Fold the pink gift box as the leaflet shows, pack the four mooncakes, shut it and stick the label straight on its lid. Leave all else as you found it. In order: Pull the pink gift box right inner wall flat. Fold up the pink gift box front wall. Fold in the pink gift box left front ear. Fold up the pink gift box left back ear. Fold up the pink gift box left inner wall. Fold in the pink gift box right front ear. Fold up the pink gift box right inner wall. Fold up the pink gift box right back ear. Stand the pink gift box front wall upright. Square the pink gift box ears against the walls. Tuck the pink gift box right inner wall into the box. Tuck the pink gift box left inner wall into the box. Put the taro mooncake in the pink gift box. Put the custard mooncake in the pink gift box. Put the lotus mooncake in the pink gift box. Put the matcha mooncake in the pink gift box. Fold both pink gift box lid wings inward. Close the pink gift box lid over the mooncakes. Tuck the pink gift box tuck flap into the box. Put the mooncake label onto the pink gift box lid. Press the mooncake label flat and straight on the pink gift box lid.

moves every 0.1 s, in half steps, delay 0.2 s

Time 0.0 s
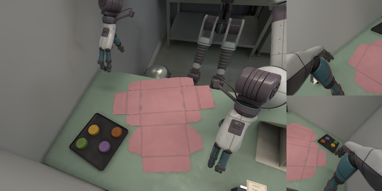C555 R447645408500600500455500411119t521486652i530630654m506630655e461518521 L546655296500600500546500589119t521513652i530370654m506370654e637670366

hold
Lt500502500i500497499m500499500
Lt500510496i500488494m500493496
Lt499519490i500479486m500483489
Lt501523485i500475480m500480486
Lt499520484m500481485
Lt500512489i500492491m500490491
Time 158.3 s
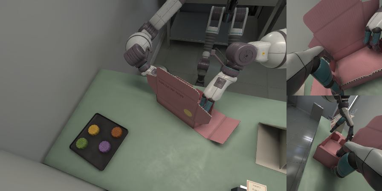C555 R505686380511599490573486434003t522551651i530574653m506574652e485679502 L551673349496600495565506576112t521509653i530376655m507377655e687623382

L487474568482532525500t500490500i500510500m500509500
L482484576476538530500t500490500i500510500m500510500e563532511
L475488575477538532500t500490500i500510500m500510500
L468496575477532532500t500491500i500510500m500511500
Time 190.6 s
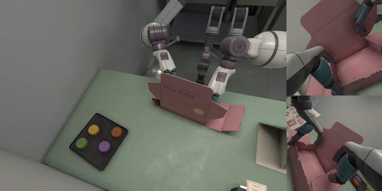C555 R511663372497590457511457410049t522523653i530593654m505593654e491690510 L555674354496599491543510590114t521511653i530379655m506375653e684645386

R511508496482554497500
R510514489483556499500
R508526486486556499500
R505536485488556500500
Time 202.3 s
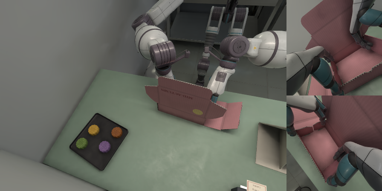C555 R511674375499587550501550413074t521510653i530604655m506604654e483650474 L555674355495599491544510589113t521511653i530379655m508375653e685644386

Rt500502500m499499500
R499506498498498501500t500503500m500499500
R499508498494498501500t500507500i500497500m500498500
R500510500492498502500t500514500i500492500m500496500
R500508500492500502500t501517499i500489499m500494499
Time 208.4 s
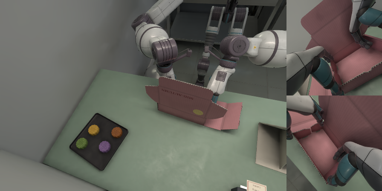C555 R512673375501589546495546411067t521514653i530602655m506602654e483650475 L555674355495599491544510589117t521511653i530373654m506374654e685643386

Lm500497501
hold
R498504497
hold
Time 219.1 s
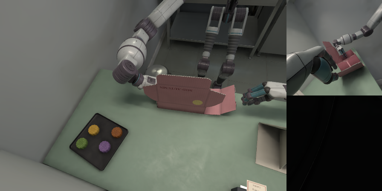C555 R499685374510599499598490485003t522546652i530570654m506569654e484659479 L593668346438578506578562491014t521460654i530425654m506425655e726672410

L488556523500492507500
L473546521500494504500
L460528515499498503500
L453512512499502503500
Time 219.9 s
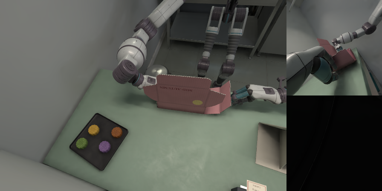C555 R499685374510599499598490485003t522546652i530570654m506569654e484659479 L583682355431572503572570497014t521460654i530425654m506425654e726684418

L462482506501504506500t501509500i500491500m500488500
L461482505501504506500t501500499i500501500m500497500
L457486502501506506500t500500499i500500501m500497500
L452488501500506504500t500503500i500496500m500497500
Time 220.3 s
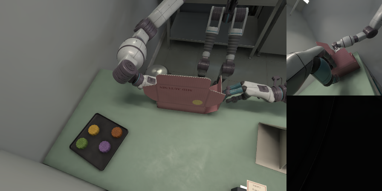C555 R499685374510599499598490485003t522546652i530570654m506569653e484659479 L575676357427568506568573494032t521468654i530416654m506415654e718686416

L449490500500506504500t500508500i500488500m500494500
L449490500500506504500t500510500i500484499m500493500e453498484
L448492503500508504500t500510500i500483500m500492500e452496482
L449492505501510502500i500486500
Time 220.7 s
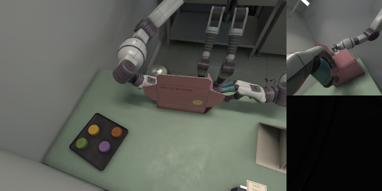C555 R499685374510599499598490485003t522546652i530570654m506569653e484659479 L565673358425565510565576491040t521472653i530412654m506410654e709687413

L447500508501512497500
L448500510498512492500t500500501i500498500m500501500
L459502513492508467500t500499500i500507500
L470504513488504444500t500498500i500502501
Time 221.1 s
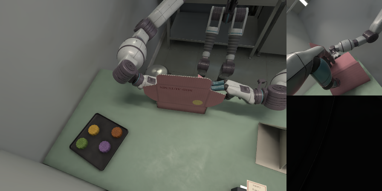C555 R499685374510599499598490485003t522546652i530570654m506569653e484659479 L555672360426565516563576486059t521480653i530396654m506404654e699686410

L481504507485500439500t500499500i500504501m500501501e495382426
L481516504488498444500t500501500i500505500m500502500e481398441
L486520499489498451500t500501500e470414453
L486522499489500455500i500506500m500503500
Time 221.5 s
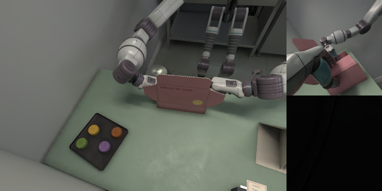C555 R499685374510599499598490485003t522546652i530570654m506569653e484659479 L550674362453588511585548479055t521478653i530401655m505406654e694670398

L490522499491500461500t501496499i500502499m500501500
L493520500492500467500t501494499i500502499
L497520499494500474500i500501500
L499518498496500477500t500497500
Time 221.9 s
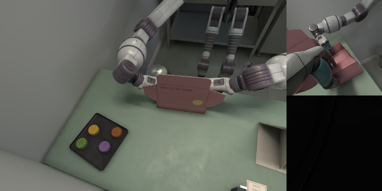C555 R499685374510599499598490485003t522546652i530570654m506569654e484659479 L549678362481598504595519477049t521477653i530407654m506408654e687655390

L501516497497500483500
L502514496497500488500
L507514496
L507512496500500496500
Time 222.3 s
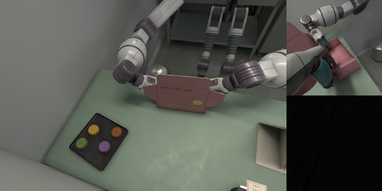C555 R499685374510599499598490485003t522546652i530570654m506569654e484659479 L550682362496600501597505477045t522473653i530408654m506407654e682649387

L507510496
L507508496501500502500t500497500i500503500m500504500
L507508496501500506500
L510508497502500511500t500497500
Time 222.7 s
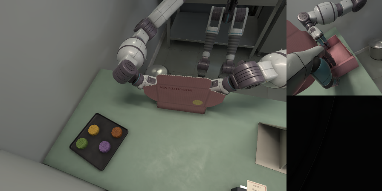C555 R499685374510599499598490485003t522546652i530570654m506569654e484659479 L551683362498600500597502477045t522473653i530408654m505407654e682649387

L510504497502500511500t500498500i500504500m500504500
L509504495503500510500t500498500
L507502496503500510500t500498499i500504499m500504499
L509504495503500510500t500497500i500504499m500505499
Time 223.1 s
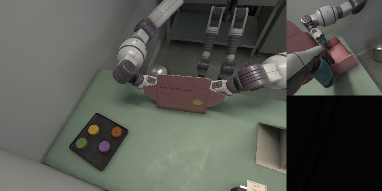C555 R499685374510599499598490485003t522546652i530570654m506569654e484659479 L553684361491600502597509477039t522469653i530410655m505410655e686652389

L507502496502500508500t500497500i500505499
L505502497501500506500t500497499
Lt500496499i500506499m500505499
L501502497t500495499
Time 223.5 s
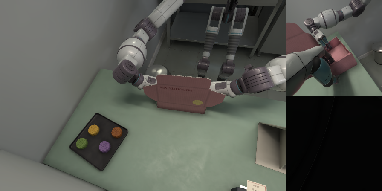C555 R499685374510599499598490485003t522546652i530570654m506569654e484659479 L554684361485599504596515477033t522466652i530413654m505412654e689655390

Li500506499m501505499
Lt500496499i500507499m501505499
Lt500495499i500507499m500506499
Lt500495499i500508499m500506499
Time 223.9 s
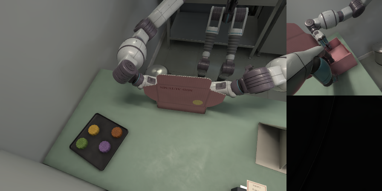C555 R499685374510599499598490485003t522546652i530570654m506569654e484659479 L554684361484599504596516477026t522461651i530415654m506414654e690656390

Lt500495499i500508498
Lt500495499i500509498m500507498
Rt501524491 L502502496501500502500t500495499i499510498m500507498
L505502497502500508500t500494499i499511498m500507498e515506505
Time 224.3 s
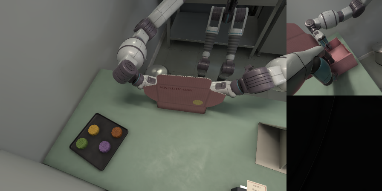C555 R499685374510599499598490485003t522546652i530570654m506569654e484659479 L554684361484599504596516477019t523456650i530417654m506416654e690656390

L507500496504500514500t501493498i500511497m500508498
L509500495504500519500t501492498i500512497m501508498
L509500495505500520500t501490497i500514496m501510497
L508500493505500520500
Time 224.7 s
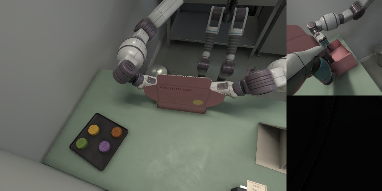C555 R499685374510599499598490485003t522546652i530570654m506569654e484659479 L554684361479598505595521477017t522455650i530418655m505417655e692657391

L506500494505498520500t501490497i499515496
Lt501489496m500510496
L504500495501500506500t501488496i500515495
Lt501487495i500516495m500511496
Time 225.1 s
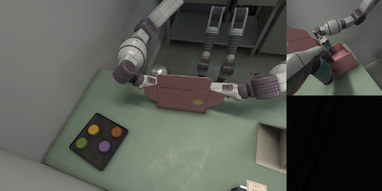C555 R499685374510599499598490485003t522546652i530570654m506569654e484659479 L554684361465593509591536478016t522454650i530418655m506418655e696664395

Lt501486495
hold
Lt502484495i499517495
L499498498498498497500t501488496i500514496m500509497
L488494503496498477500t500496499i500505499m500503499
L477492509490498457500t500499500i501500500m500501500
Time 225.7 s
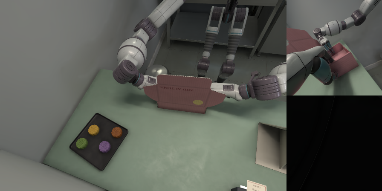C555 R499685374510599499598490485003t522546652i530570654m506569654e484659479 L554684361464593509590537478015t522454650i530419655m506418655e696665396

L475496508489500451500t500499500i500499500m500499500e435414457
L478504506489500455500i500499500m500499500
L482508501491500461500
L487508501492500467500t500502501i500502500m501502499
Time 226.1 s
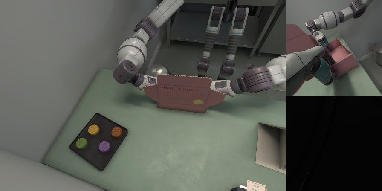C555 R499685374510599499598490485003t522546652i530570654m506569654e484659479 L553684362487599503597513478020t522459652i530419655m505418655e688653389

L491508501495500475500t500497500i500504499m501503499
L495508499496500481500t501492498i500506498m500504499
L499508498t501489497
Lt501489497
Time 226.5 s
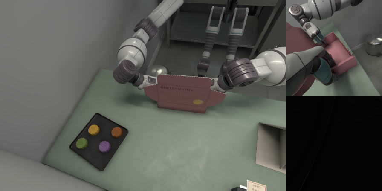C555 R499685374510599499598490485003t522546652i530570654m506569654e484659479 L552684363509600498597491477023t522462653i530418655m506418655e677644386

hold
hold
Lt502482495i499509498m500506499
Lt503473490i499515495m500509497
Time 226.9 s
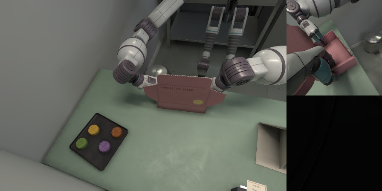C555 R499685374510599499598490485003t522546652i530570654m506569654e484659479 L552684363514599497596485478022t521461653i530420654m506419654e676643386

Lt503472490i499516496
L499506498500500500500t504472490m501509497
L502506496503500512500t504473490i500514496
L507506496505500525500
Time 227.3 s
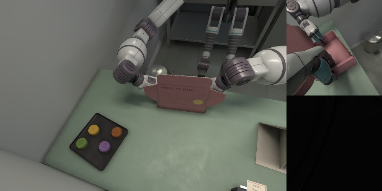C555 R499685374510599499598490485003t522546652i530570654m506569654e484659479 L552685363514599497596485478017t521459652i529423654m505421654e676643386

L510504497508500533500
L508504498509500534500t503477491i500513495m500506498e558548519
L505504497509500534500i500511496m500505498e552546520
L507502496508500533500i500512496
